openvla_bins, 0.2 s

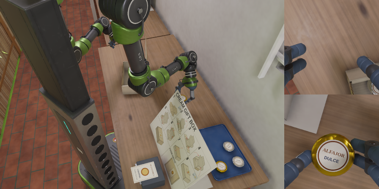R 235 22 1223, -24 78 58, -59 -59 55, 49, tips 0 -33 145, 12 33 147, -12 34 146. L -165 -345 1515, 10 36 93, 95 24 -19, 69, tips 0 44 145, 12 -43 147, -12 -42 147. Base. Camera 1052, -4 -67 -74

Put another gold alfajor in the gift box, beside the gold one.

90 119 126 133 110 105 70 128 128 128 128 128 128 128 128 128 128 128 128 128 128 128 142 128 128 128 128 128 128 128 128 128 128 128 128
